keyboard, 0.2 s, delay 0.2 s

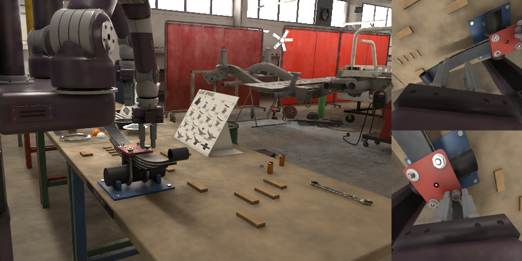R -151 274 1085, 0 100 0, 95 0 31, 24. L -243 160 1268, -1 100 0, -3 0 -100, 32. Base. Camera 425, 0 20 98, 100 -2 0

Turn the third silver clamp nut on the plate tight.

R> d1 q21
